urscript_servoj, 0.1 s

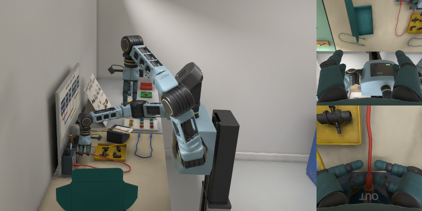R joints 73 40 -79 65 79 -85 -68, 578 -293 45, -1 0 -100, -3 100 0, 19, tips 19 -18 109, 19 17 109, -19 17 109, -19 -17 109. L joints 164 21 -115 74 -26 115 -38, 331 108 545, 0 0 -100, 0 -100 0, 112, tips 19 66 131, 19 -66 131, -19 -66 131, -19 66 131. Torso joints 753. Base. Camera 296 1476 1032, -6 -93 -35, -100 4 6
servoj([1.2808, 0.6990, -1.3836, 1.1295, 1.3757, -1.4760, -1.1846]) # right
rq_move(211) # right
set_thumb([0.019, -0.018, 0.109]) # right
set_index([0.019, 0.017, 0.109]) # right
set_middle([-0.019, 0.017, 0.109]) # right
set_ring([-0.019, -0.017, 0.109]) # right
servoj([2.8602, 0.3641, -2.0156, 1.2921, -0.4560, 2.0117, -0.6600]) # left
rq_move(0) # left
set_thumb([0.019, 0.066, 0.131]) # left
set_index([0.019, -0.066, 0.131]) # left
set_middle([-0.019, -0.066, 0.131]) # left
set_ring([-0.019, 0.066, 0.131]) # left
set_torso([0.753])
set_base([0.000, 0.000, 0.0000])

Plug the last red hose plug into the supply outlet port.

servoj([1.2816, 0.6972, -1.3836, 1.1247, 1.3757, -1.4763, -1.1882]) # right
rq_move(204) # right
set_thumb([0.019, -0.019, 0.109]) # right
set_index([0.019, 0.019, 0.109]) # right
set_middle([-0.019, 0.019, 0.110]) # right
set_ring([-0.019, -0.020, 0.109]) # right
servoj([2.8587, 0.3634, -2.0161, 1.2908, -0.4568, 2.0116, -0.6612]) # left
set_base([0.000, 0.000, 0.0001])
